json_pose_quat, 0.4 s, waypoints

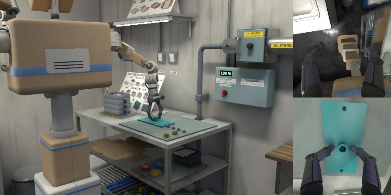R 40 -577 38, -14 -1 -99, -7 100 0, 40, tips 0 -28 146, 0 28 147. L 431 124 398, 1 0 -100, -1 -100 0, 126, tips 0 75 146, 0 -74 147. Base. Camera -1263 429 458, 80 -58 -18, -59 -81 -1
{"right": {"position": [0.040, -0.577, 0.038], "rotation": [0.072, 0.038, -0.997, 0.000], "gripper": 0.040, "thumb": [0.000, -0.028, 0.146], "index": [0.000, 0.028, 0.147]}, "left": {"position": [0.431, 0.124, 0.398], "rotation": [0.002, 1.000, -0.005, 0.003], "gripper": 0.126, "thumb": [0.000, 0.075, 0.146], "index": [0.000, -0.074, 0.147]}, "base": [0.000, 0.000, 0.000]}

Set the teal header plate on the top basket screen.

{"right": {"rotation": [0.072, 0.038, -0.997, 0.001], "gripper": 0.031, "thumb": [0.000, -0.023, 0.146], "index": [0.000, 0.023, 0.147]}, "left": {"rotation": [0.001, 1.000, -0.005, 0.002]}}
